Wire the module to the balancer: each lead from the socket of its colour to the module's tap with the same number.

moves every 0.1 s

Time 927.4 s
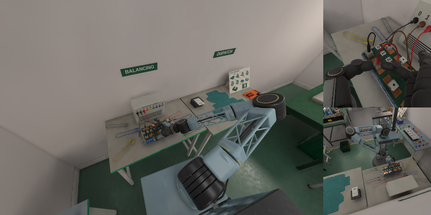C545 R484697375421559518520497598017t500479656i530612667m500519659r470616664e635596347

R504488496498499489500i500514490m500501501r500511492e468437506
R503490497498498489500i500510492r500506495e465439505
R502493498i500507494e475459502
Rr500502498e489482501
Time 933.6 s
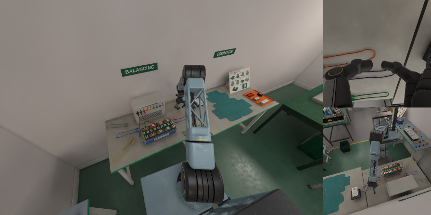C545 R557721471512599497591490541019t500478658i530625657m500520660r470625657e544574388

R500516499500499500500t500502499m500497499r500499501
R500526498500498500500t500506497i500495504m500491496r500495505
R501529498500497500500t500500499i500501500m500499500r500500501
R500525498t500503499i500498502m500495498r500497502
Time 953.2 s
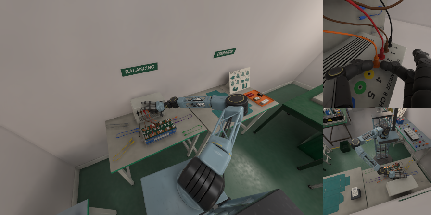C545 R470693434410543504457412480017t500478658i530602673m500518661r470602673e618616371

R527475503497501500500i500514490r500516490
R530469507495502500500t500501500i500513491r500513491
R531464512492503500500i500512491m500500499r500511491
R532463514490504500500i500509493
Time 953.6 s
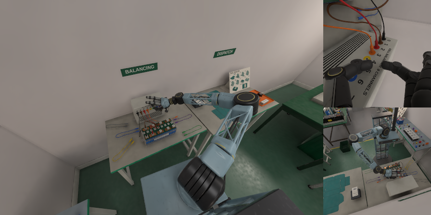C545 R481682437410544504456411487019t500477658i530620661m500520661r470620661e623606364

R532461515489505499500r500504496
R534460516489506498500r500502498
R536458516487507496500
R540459515486508495500
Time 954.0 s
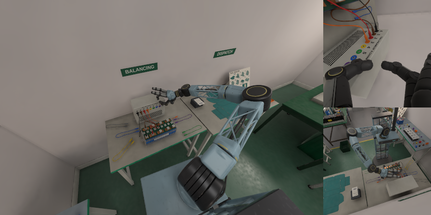C545 R495666442412547504453412506019t500478658i530625657m500520660r470624657e624589357

R542461513486510492500
R542466510486511490500e486444479
R541471508485512487500e484449480
R541477506485513484500e486457480
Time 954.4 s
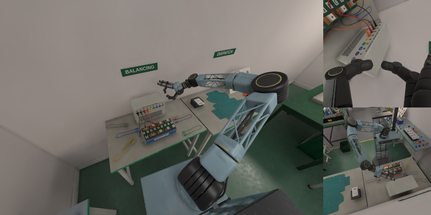C545 R512652447420560506445422531019t500478658i530625657m500520660r470624657e619568349

R539488504487514481500e479456483
R533498501489514480500
R526508500492514479500
R522516499494514479500
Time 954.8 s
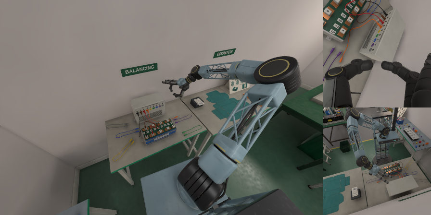C545 R527651448440579509436445554019t500478658i530625657m500520660r470624657e608550343

R519524498496514478500
R517531498497514478500
R514536498498513477500e447476509
R512540498499513477500e453486514
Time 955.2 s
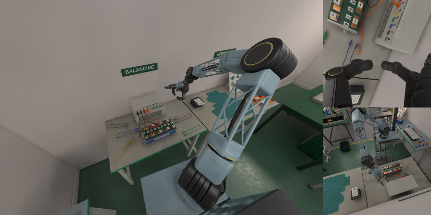C545 R535662447467593514436467569019t500478658i530625657m500520660r470624657e589537344

R510544499501512478500e459495519
R507547499502511479500e462501524
R505551499502510480500e463508529
R503554500503509481500e463515533
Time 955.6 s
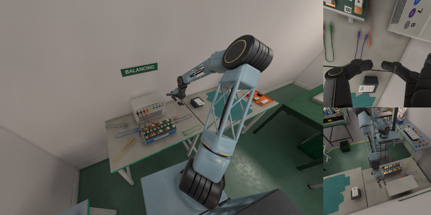C545 R540680448497598518441484579019t500478658i530625657m500520660r470624657e575538353

R502557500503508483500e465522536
R501556499503507484500e471528537
R500554500503506485500e470530537
R500554501504506486500e463531536
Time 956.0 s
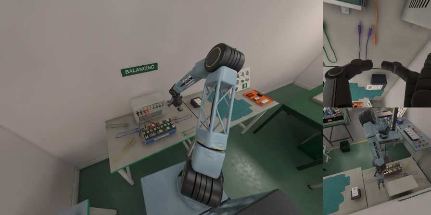C545 R542701448520596521448492585019t500478658i530625657m500520660r470624657e564548367

R499555501503505488500
R499548500502503490500
R499536499501502494500
R499521498501501497500
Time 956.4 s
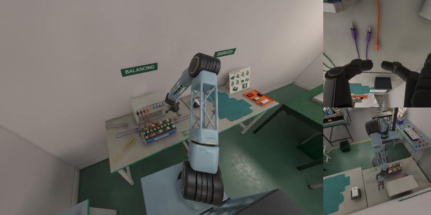C545 R542719449534592522453496588019t500478658i530625657m500520660r470624657e551559378

R499510498
hold
hold
hold
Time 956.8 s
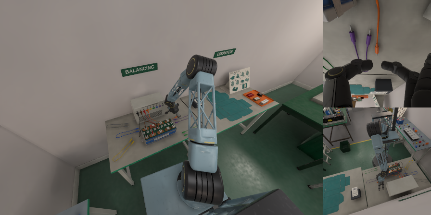C545 R542721449535591522453496588019t500478658i530625657m500520660r470624657e549561380

R500508501500502500500
R500516502500505500500
R501526503500508500500e499523514
R501528503500509501500
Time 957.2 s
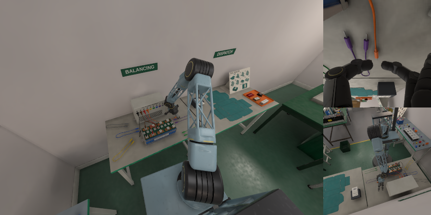C545 R542728450536591520460496592019t500478658i530625657m500520660r470624657e549566383

R501526502500507501500
R500520501500504500500
R499513500
R500508500
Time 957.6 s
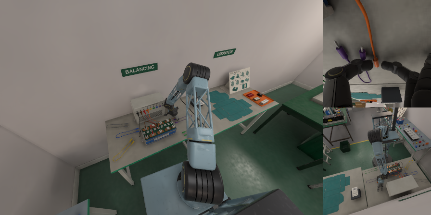C545 R543735450537591517465497594018t500479657i530625657m500520660r470624657e548573387

R500506500500500501500
hold
Rt500498502
Ri500499501
Rt500497503
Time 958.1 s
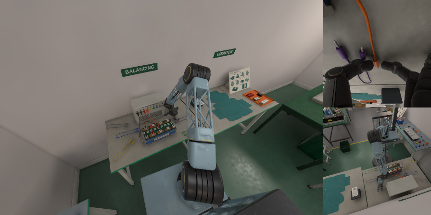C545 R543735450536592516465497594018t500479656i530625657m500520660r470624657e548574388

Rt500501502i500500499m500497500
Rt500503502m500495500
Ri500500499
Rt500503501m500495500
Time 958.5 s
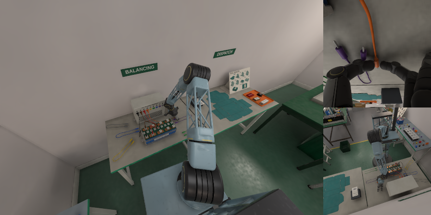C545 R543735450536592517465497594011t500483656i530623659m500516660r470624657e548574387

Rt500502501m500495500
Rt500502501m500495500
Rt500498502m500499500
Rt500504498i500501500m500490494r500497503
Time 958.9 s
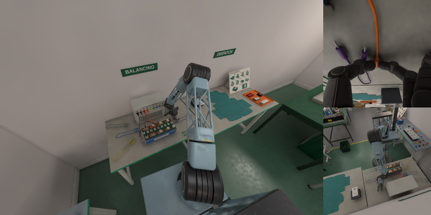C545 R543735451536592517465496594006t500484657i530622659m500513661r470624657e548574387

Rt500511494i500497503m500480486r500494505
Rt500516490i500493506m500472480r500493506
Rr500492506
Rt500517490i500490508m500471479r500492506
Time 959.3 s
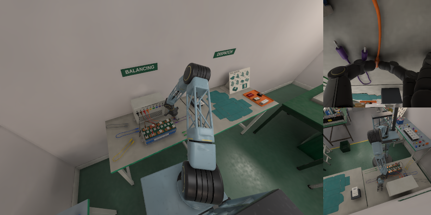C545 R543735451536592517465496594005t500485656i530622659m500513660r470617663e548574387

R499504499i500490508r500492506
Rr500492505
Rr500492505
Rr500492505
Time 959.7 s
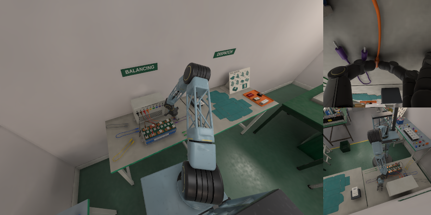C545 R542735451536592518465495594005t500485657i530621661m500512660r470607670e548573387

Rr500492505
R500499499i500491507r500492504
R500493500499498499500
R500483506500493499500r500496502
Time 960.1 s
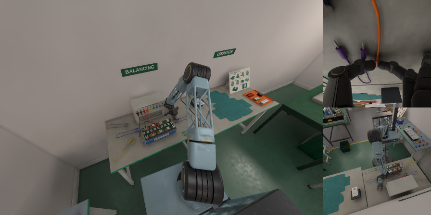C545 R543734450536592518464496593005t500485657i530617663m500512660r470598675e548572386

R498477513500488500500i500492506r500496501e508485491
R493480522500482500500t500516489i500492505m500474481r500497501e510491494
R489489527500480500500t500518488i500494504m500471479e508500499
R486502524500482500500e502508504
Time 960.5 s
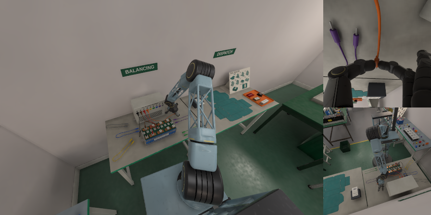C545 R540727458531592525445496583004t500484658i530607671m500512660r470594676e551569384

R487510518500487499500i500496502e497513507
R492513510i500497501
R497510505501498500500t500517489i500497501m500473481
R500506500t500514491i500494503m500478485r500497502
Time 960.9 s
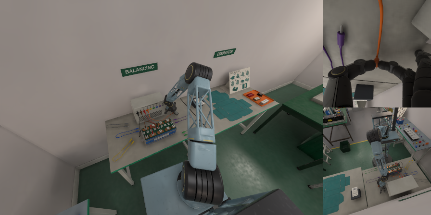C545 R536731463529592528435497576004t500484658i530603673m500512661r470594676e550573387

Rt500510493i500491504m500483489r500494503
Rt500508495m500486492r500496502
Rt500510493i500494503m500483489r500500499
Rt500512492i500495502m500480487r500503499
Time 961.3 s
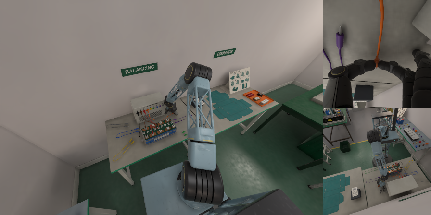C545 R536731463528591529435496576004t500484658i530598675m500512661r470591678e550573387

Rt500514491m500478485
Rt500507496i500498501m500488493r500501500
Rt500499500i500501500m500499500r500497501
Rm500501500
Rt500499500
R499500500t500498500i500499500m500502500
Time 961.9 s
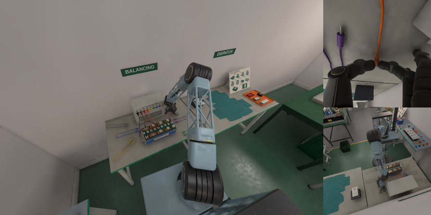C545 R537731463528591529435496576005t500484658i530599675m500512661r470591678e550573387

Ri500501499m500503500r500502499
Rt500495500i500503498m500506500r500504498
Rt500494500i500515491m500507499r500517492
Rt500496500i500516490r500517491
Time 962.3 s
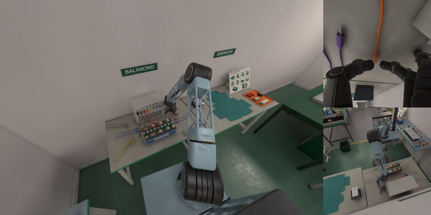C545 R536731463528591529435496576015t500480658i530603672m500518661r470596675e550573387

Ri500518488r500521488
Ri500512491m500501500r500517488
Ri500509493r500514489
Ri500505496r500509493
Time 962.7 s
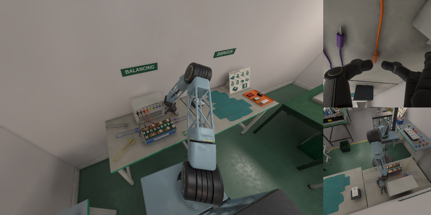C545 R536731463528591529435496576019t500478657i530621660m500520660r470619662e550573387

hold
hold
Ri500501499r500501499
R500498500
R500494500
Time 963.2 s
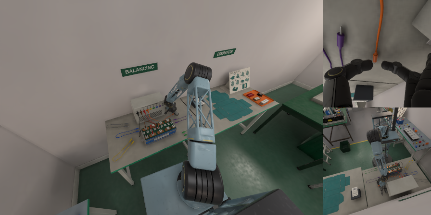C545 R536731463528591529435496576020t500478658i530625657m500520660r470625657e550573387

R500488500498500501500
R500484500496500503500
R501481501495500506500
R501480501494500507500
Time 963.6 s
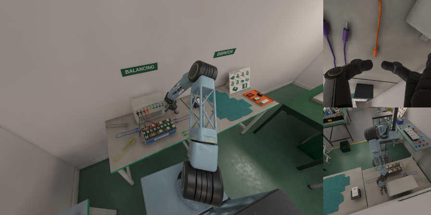C545 R536725463524594524436497576020t500478658i530625657m500520660r470625657e555570385

R500479500496500506500
R499482499501500502500
R498489498505500499500e491486494
R498497497508500495500e477488497
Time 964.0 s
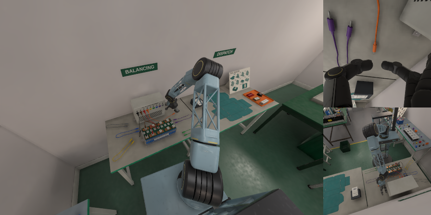C545 R536719463522594526436494576020t500478658i530625657m500520660r470625657e559565381

R499504498507500495500
R499507498505500496500
R500507499503500498500
hold
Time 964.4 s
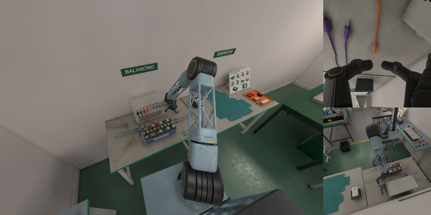C545 R536721462526591532435492576020t500478658i530625657m500520660r470625657e551564382

hold
hold
R500508499
R499516499500499500500
R499525498
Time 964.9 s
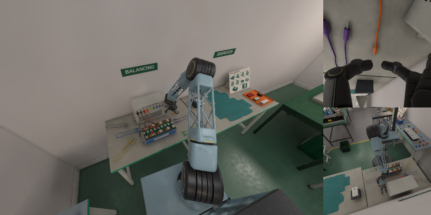C545 R536724462526591532435492575020t500478658i530625657m500520660r470625657e550566383

R498528499500498500500
R499526498
R500520499
R500512500500499501500
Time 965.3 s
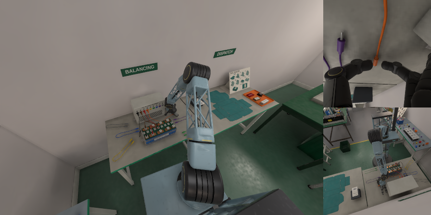C545 R535734462526591533433492574020t500478658i530625657m500520660r470625657e547573387

R500508500
R501503500500500500500
Rt500500501
hold
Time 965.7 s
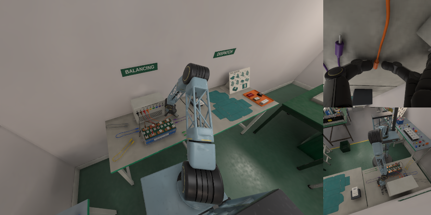C545 R536736462525591533433492574019t500478657i530625657m500520660r470625657e547574387

hold
Rt500502501m500497500
Rt500504501m500495500
Rm500495500
Rt500504501m500495500
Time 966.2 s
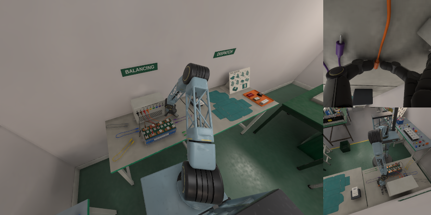C545 R536736462525591533433492574012t500481657i530625657m500516660r470625657e547574388

Rm500495500
Rt500503500m500495500
Rt500504500m500495500
Rt500499500m500499500
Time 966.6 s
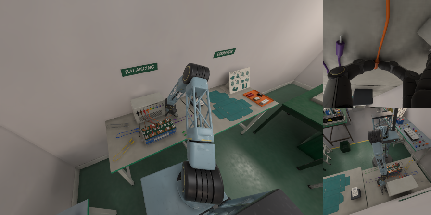C545 R536736462525591533433492574006t500483658i530625657m500512661r470625657e547574387

Rt500506497i500496503m500489494r500496503
Rt500512492i500493506m500479485r500493506
Rt500518488i500493506m500473479r500493506
Ri500492506m500473480r500492506
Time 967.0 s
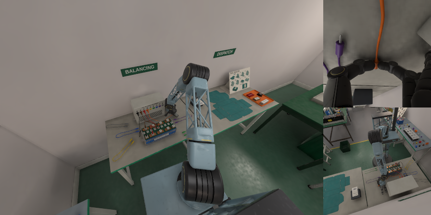C545 R536736462525591533433492574005t500483657i530620661m500511660r470619661e547574387

Rt500519488i500492506m500472479r500492506
Ri500492506r500492506
Ri500492506r500492505
Rr500492505
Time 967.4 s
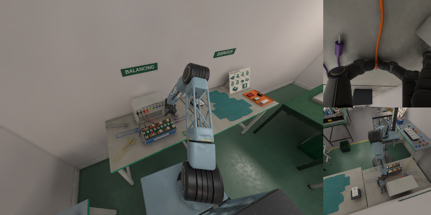C545 R535735462525591533433491574005t500483658i530617663m500511660r470610668e547574387

Ri500492506r500492505
R500501499r500492505
R500496499r500492504e504499499
R501490499
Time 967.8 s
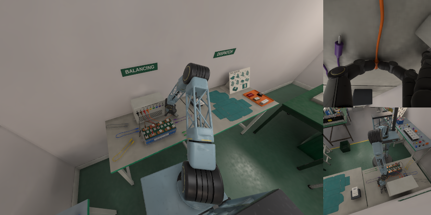C545 R535735462524591533433491574005t500483658i530615665m500511660r470600674e548573387

R503481497500503501500i500492505
R504473494501507503500t500517489i500492505m500473481r500496501
R508467488503514507500t500514491i500492505m500478485r500494502
R511464481504520510500t500511494i500492505m500483490r500492503
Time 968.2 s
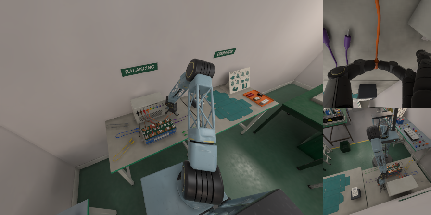C545 R537725459524592533441487580004t500483658i530605672m500511660r470594676e550565382

R509460472504523514500t500510494i500493504m500484491r500496502e520459471
R504458465503523517500t500512493i500497501m500482489r500500501
R496456459501521520500t500514491m500479486r500503499
R488457457499517523500t500515490i500499500m500476484r500503499
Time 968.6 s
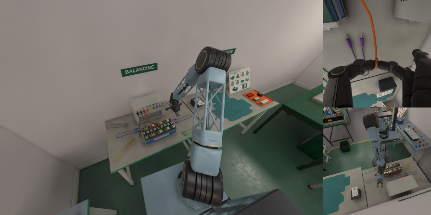C545 R538709446513594532473473592004t500484658i530599675m500511660r470592678e558548369

R482464462498512522500t500517489i500498501m500474481
R482472469497508520500t500519488i500497501m500471479r500502499e539482468
R480478473497506518500t500519487e538489474
R478480475496504518500i500498501e543496476
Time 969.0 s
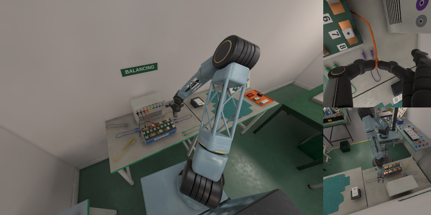C545 R531697432491595529494470595004t500484658i530596676m500511661r470594677e570537354

R477481475496503519500i500499500e549502479
R476484476496503521500e555510481
R474485477496503521500e560517484
R472486477496502522500e563526486
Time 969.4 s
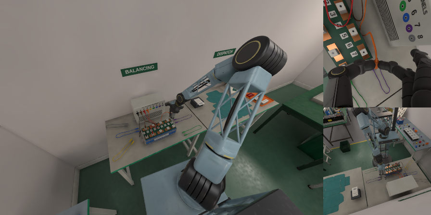C545 R520690422468591525506475597004t500484658i530594676m500511661r470594676e587538347

R469488477495502523500e566535489
R467490476495501525500e569547492
R466491478495501526500e568556496
R467493480495500525500e562562499
